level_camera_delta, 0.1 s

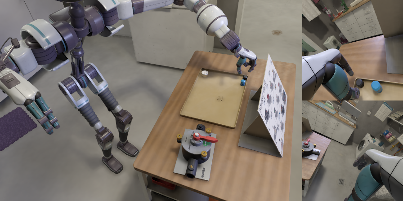R -409 501 491, 0 100 0, 77 0 -64, 119, tips 21 -14 152, 30 130 154, 6 130 155. L 465 930 1149, -1 100 -1, -98 -1 -18, 25, tips 21 -27 153, 22 -90 155, 9 -54 93. Base. Camera 1795, -8 69 72, 99 12 0

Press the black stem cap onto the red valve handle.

R501500500 L497513495501500499499t500500500i500500500m500500500 B500500500
